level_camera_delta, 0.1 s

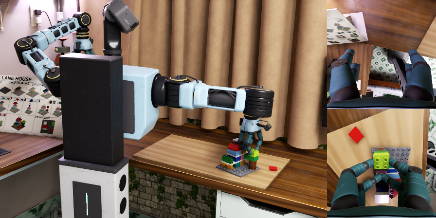R 358 611 1604, 1 100 -2, -74 -1 -67, 25, tips 18 -20 130, 19 20 130, -19 5 125, -19 -5 126. L -371 347 1968, 0 100 0, 94 0 -33, 112, tips 19 66 131, 19 -66 131, -19 -66 131, -19 66 131. Base. Camera 1453, 0 27 96, 100 -1 0

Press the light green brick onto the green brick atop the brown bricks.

R500498500501500501499t500498500i500501501m500502500r500499500 L502500501500500500500 B500500500
